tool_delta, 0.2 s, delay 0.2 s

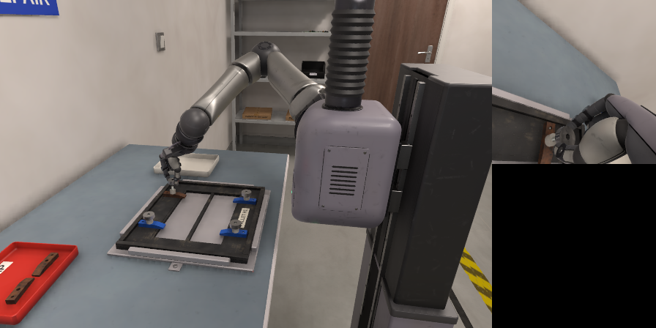R -201 397 815, 0 100 0, -74 0 67, 12, tips 13 22 104, 13 54 105, 6 38 53, -9 36 47. Base. Camera 458, 0 40 92, 100 0 0

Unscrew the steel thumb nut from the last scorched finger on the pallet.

R500447508500500528488t501508498i501492498m500500500r500499500
